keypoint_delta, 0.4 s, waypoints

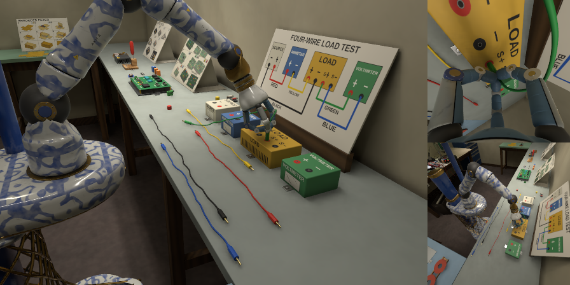R 169 381 894, 49 85 -19, 78 -52 -34, 4, tips 0 -13 127, 8 -1 134, -8 -1 134. Base. Camera 474, 0 43 91, 100 0 0

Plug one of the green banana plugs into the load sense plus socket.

R511511495465516514490509503t500503498i473491478m526491479 B500500500
